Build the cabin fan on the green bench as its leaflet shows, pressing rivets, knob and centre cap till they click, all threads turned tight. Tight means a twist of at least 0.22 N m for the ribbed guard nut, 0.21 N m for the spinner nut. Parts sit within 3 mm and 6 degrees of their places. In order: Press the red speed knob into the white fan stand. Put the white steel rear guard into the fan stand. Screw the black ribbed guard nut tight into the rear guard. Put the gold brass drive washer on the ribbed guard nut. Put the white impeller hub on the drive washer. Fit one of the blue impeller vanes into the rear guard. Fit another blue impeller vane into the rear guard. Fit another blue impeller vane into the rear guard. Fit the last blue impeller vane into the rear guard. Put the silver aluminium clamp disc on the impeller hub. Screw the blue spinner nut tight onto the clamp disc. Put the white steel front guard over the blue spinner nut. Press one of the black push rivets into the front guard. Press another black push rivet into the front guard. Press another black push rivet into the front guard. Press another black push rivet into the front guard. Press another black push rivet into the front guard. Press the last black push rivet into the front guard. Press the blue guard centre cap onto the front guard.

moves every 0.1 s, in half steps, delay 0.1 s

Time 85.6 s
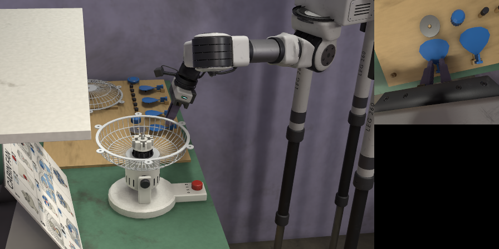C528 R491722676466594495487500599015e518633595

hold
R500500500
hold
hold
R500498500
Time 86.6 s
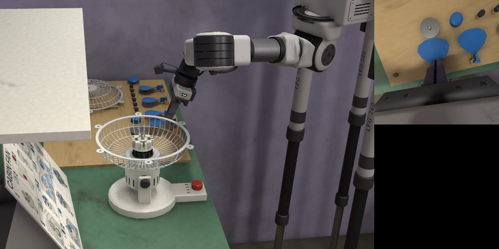C528 R491717675466594496489500599004e520630594

R493432448500554500500
R493430436500568500500
R495428432500572500500
R495426432502574500500e618520426
R495428432502574500500e604548433
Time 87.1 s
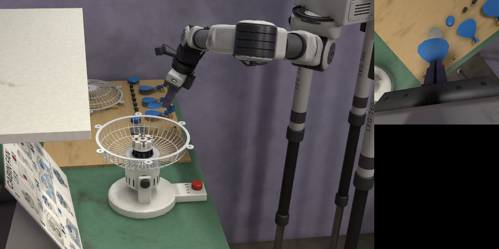C528 R490699662468594512537500593004e544617577

R496428430500576500500e585550448
R498426428500578500500
R500430426500578500500
R500438424500580500500
R500452424498580500500e500534494
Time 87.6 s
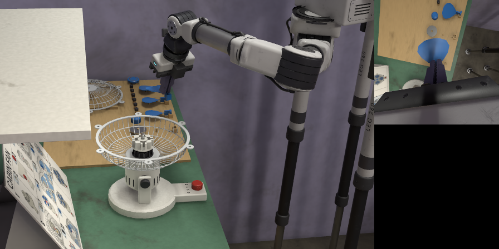C528 R489678642485594531590500543004e566631563

R500468422498580498500e490528497
R500482422498580498500e484518501
R500494420500580500500e478514505
R500502420498580500500e474510507
R500504418498580500500e476490509
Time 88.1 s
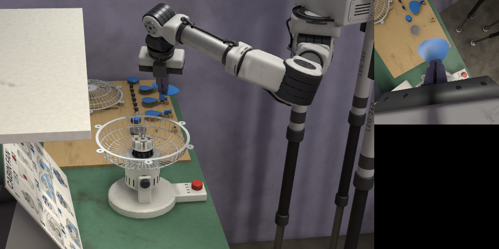C528 R489671623506594534598501480004e564636563

R498504418498580498500e479450515
R498504416498580500500e485420521
R498502416498580500500e485438519
R498500416500578500500e483458517
R498504424500572500500e483474513
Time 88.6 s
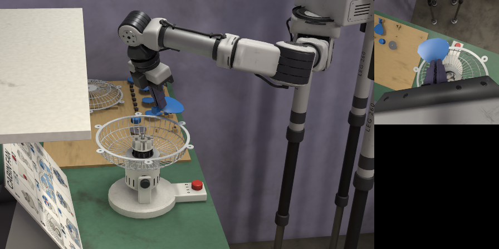C528 R489671602527594521561500421004e560625567

R497506434500562500500e488492507
R498522454498544500500e492512500
R497542474498526500500e494522496
R499546490500512500500e500524494
R500534496e500516496
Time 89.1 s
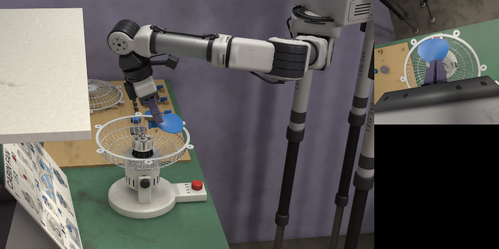C528 R488677587534594506518500402004e557625568

R500518500
R500506500
hold
hold
hold
R500504502500500502500
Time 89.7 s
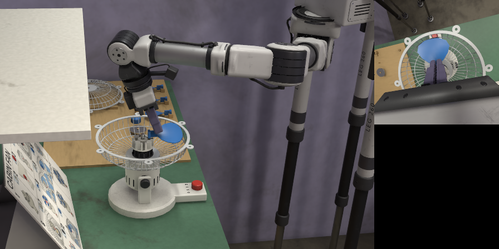C528 R488680587534594506517500401004e557626567

R500508502
R502508500502498502500
R500506500
R500504500
R498504500
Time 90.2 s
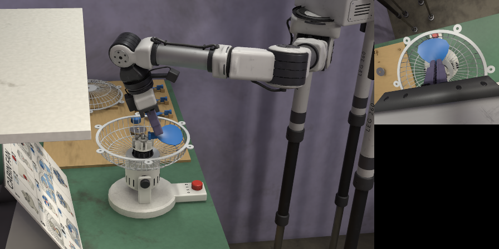C528 R488682587533594507518501402004e557628567

hold
R498502500
R498504500
R500508500
R500510500
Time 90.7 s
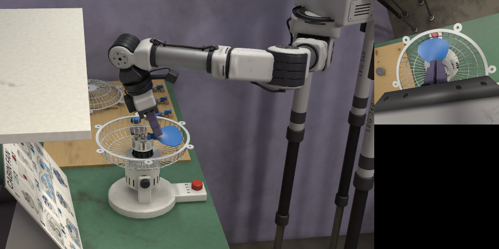C528 R488682587533594507518501402004e557628567

R500510500
R500510500
R500510500
R500510500
R500508500
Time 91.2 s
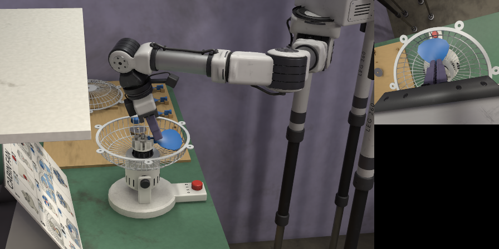C528 R488685587533594507518501402004e557630566

R500504500500502500500
hold
hold
R500502500500500500512
hold
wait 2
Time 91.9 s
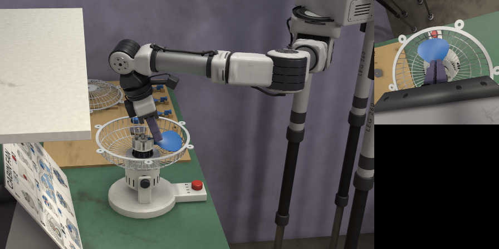C528 R488686587532594507517501401004e557630566

hold
hold
R500494500
R500480500
R500462500e500474506
R500446502500498500500e502464508
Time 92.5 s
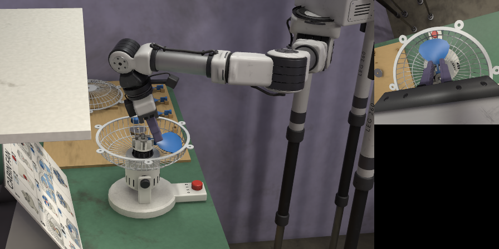C528 R488684587533594507517501401016e557628567

R499442512500490500500
R498462532500474500500
R499484556500458500500
R500496582498440500500e510486501
R499498598498428498500e510480503
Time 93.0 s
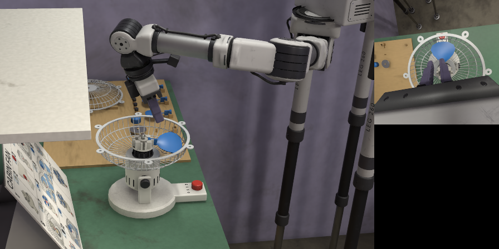C528 R488674595530594514539501408016e558623568

R499498604500422498500e512478503
R497502606502420500500e518480501
R497506606502418500500e516500495
R497510606502418500500e512504495
R495520604500420500500e506508494
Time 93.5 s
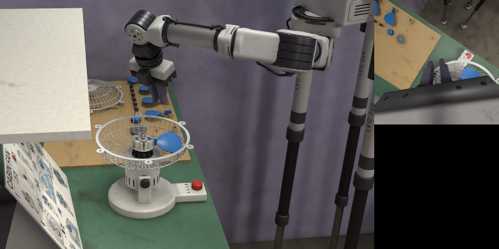C528 R488675620517594529586500449016e561619568

R495532602500420500500e496504500
R495544604502420500500e490494505
R495550602502420500500e475494511
R497554600500420500500e463478522
R497552598500420502500e448452541
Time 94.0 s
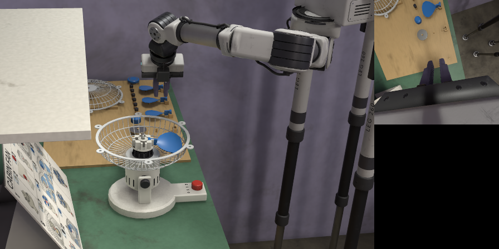C528 R487684646494594533598500518016e559619569

R497550592500426502500e439434559
R498546586502432502500e427464556
R498546580500434500500e412518546
R498546580500432500500e398564541
R498548584500430500500e387588552
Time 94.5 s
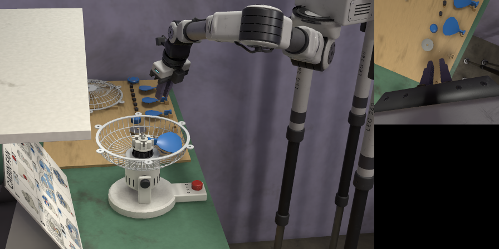C528 R486698671474594520562500578016e535616583

R500552588500424502500e384572580
R502552588500424502500
R502548584500430502500
R502542570500440500500
R503538552500452500500e449528588
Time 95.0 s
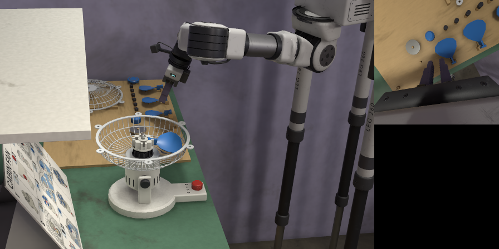C528 R486711694466594501504500600016e510631609

R502532536500468500500
R501528518500484500500
R502520506500494500500
R502510500
R500502500
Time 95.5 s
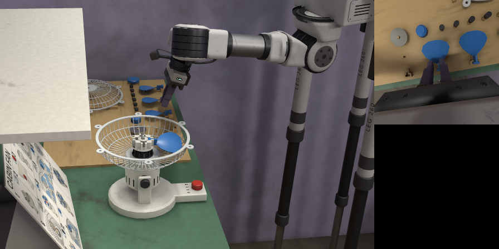C528 R487717700467594494483500599016e505635618

hold
hold
R500512502502506500500
R500522504502510500500
R500526502500508500500
R500524500500504500485
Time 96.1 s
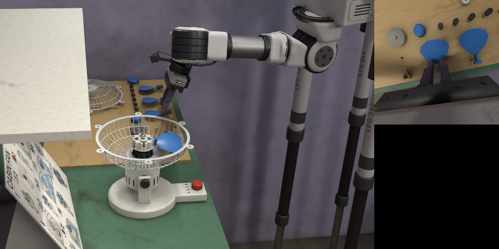C528 R487720700466594496487500599016e505636617

R500514500
hold
hold
hold
hold
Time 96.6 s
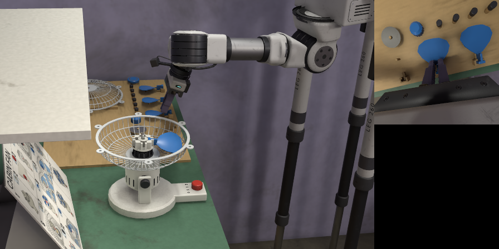C528 R487723700466594496488500599004e505638617

R500498500
R500486500e502484500
R498470500
R498450492
R497436478
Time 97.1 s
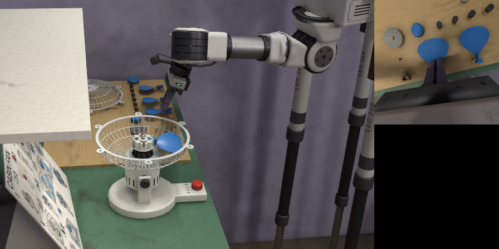C528 R487719700466594497488500599004e506634616

R491432445e535454446
R486436419500498500500e552450421
R485438401e567456409
R485436395500498500500e579460406
R483434395e585462412
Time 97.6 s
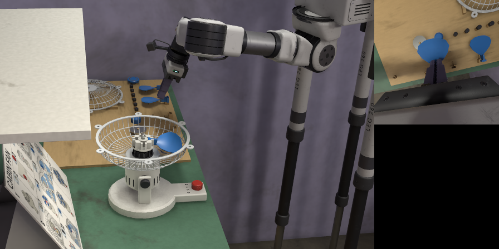C528 R484704685466594496488499599004e516625601

R483434395e590468418
R483434395500498500500e586502420
R483436395e584520426
R483438393
R483438393498498500500
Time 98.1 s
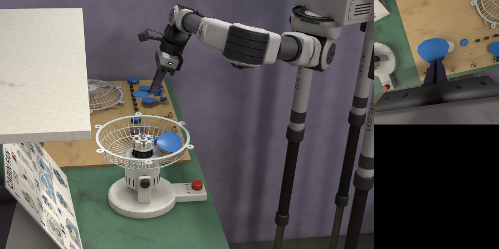C528 R480686658466594496487499599004e538621579

R484442389
R482452385500498500500
R482466381500498500500e574508468
R482478379e565508475
R482488379500498500500e557514479
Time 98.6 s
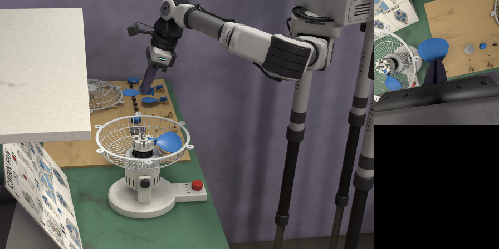C528 R475673628466594496486499599004e559623567

R482498379500498500500
R482502377
R482502381498498500500
R485504395e522514493
R488510413e518510495
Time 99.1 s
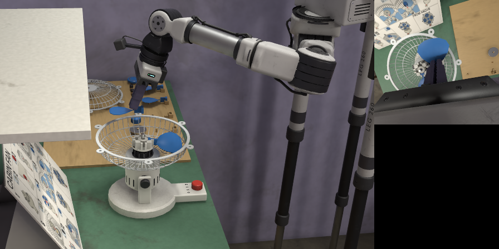C528 R470671597466594495485499599004e572629562

R493528444500498502500
R495544472
R499542490
R500528498
R500512500
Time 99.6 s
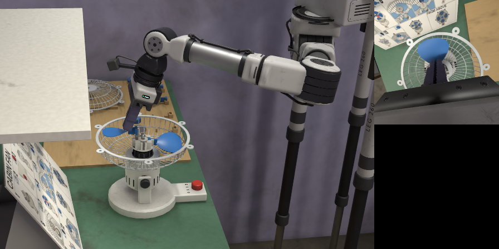C528 R468679583466594495484499599004e575635561

R500504500
hold
hold
hold
R500500502498502502500
R500502502496504508500
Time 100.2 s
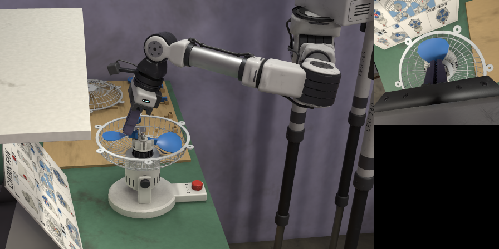C528 R468680583465594495484500599004e575635561

R502504502495504510500
R502506500
R500504500
R500504500
hold
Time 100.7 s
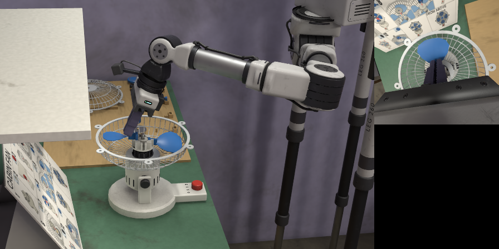C528 R469681584461592493486501599004e577636560

R502502500
R502504500
R500506500
R500508500e500500500
R500510500e500500500
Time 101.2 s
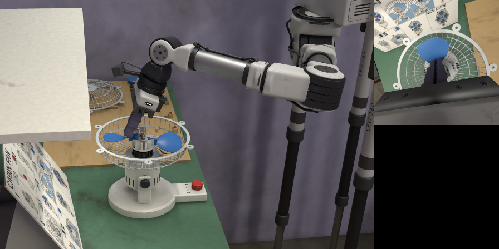C528 R469682584461592493486501599004e577637560

R500510500500498502500e502500500
R498510498
R498510498500496500500
R500508498
hold
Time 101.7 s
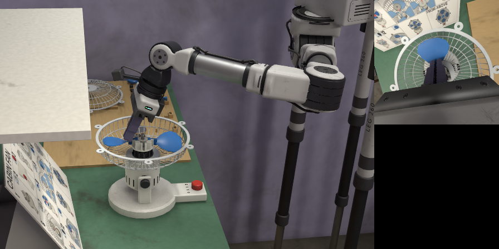C528 R469685583461592493483501599004e577637560

R500502500
hold
hold
hold
hold
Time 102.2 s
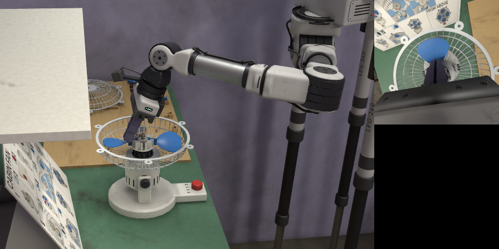C528 R469685583461592493483501599004e577638560

R500500500500500500512
hold
hold
hold
R500492500
R500476500
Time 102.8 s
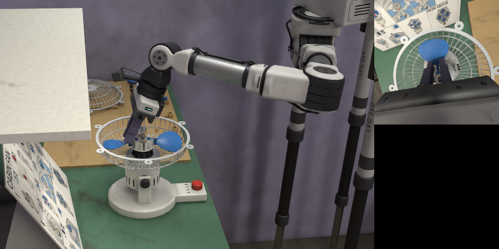C528 R469685583461592493483501599016e577637560

R500458502
R500444504
R503450524e494468506
R505470554e490472505
R508488586e480476507
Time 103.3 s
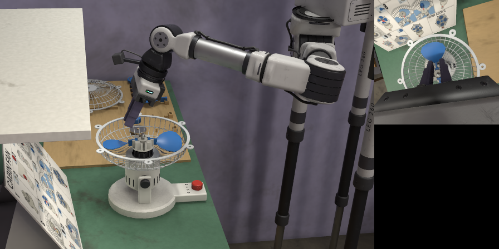C528 R469674589461592492483501599016e576631561

R508496611502500498500e463480510
R510500625e451474516
R509504629
R510510627500500498500
R510518627e424484528
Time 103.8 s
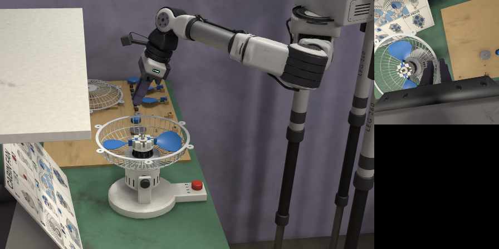C528 R472674617462592493483501599016e567626564

R512528625e420484534
R512536623502500498500e416490540
R510542621e409498547
R510546619e405504557
R510548619500502498500e405508561
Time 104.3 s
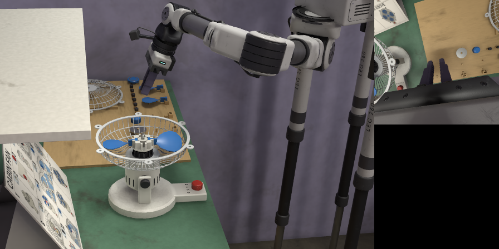C528 R475683649463593493483500599016e545623574

R512548619e404512571
R512548619e406516581
R512548619e411518588
R512550619502500498500e417524596
R510548619e423530604
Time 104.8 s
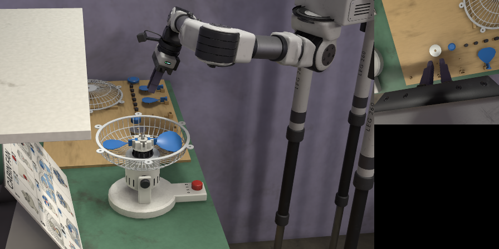C528 R478697683465593494483500599016e516628599

R510548619500500498500e430530609
R512548617e440532613
R512548615e450536612
R512546611e460538608
R509542599502500498500e473530599
